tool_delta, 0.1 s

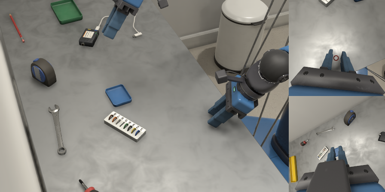R -85 680 924, -48 79 -38, -26 28 92, 13. L 191 837 769, -52 85 7, 13 -1 99, 27. Camera 854, 1 70 71, 100 -1 0

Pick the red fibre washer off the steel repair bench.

R500500500 L498500501500499500497
